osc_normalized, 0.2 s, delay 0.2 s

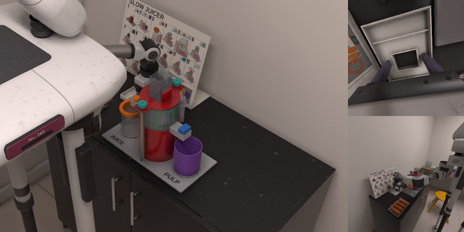R 734 208 16, 0 0 -100, -100 1 0, 82. Base. Camera -380 -844 1267, 58 48 -66, 67 -74 5

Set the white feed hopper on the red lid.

[0.000, 0.000, 0.000, 0.000, 0.000, 0.000, -0.04, 0.000, 0.000, 0.000]
